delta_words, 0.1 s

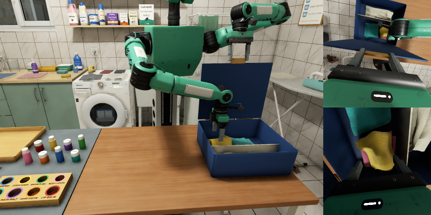R 279 493 827, 0 100 0, 5 0 -100, 88. L 369 138 933, 1 97 -23, -100 0 -5, 70. Base. Camera 1391, 0 39 92, 100 0 0

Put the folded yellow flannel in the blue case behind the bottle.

R left 1 up 19 near 1 tipaway 0 L right 0 tipaway 0 close 5 B500500500
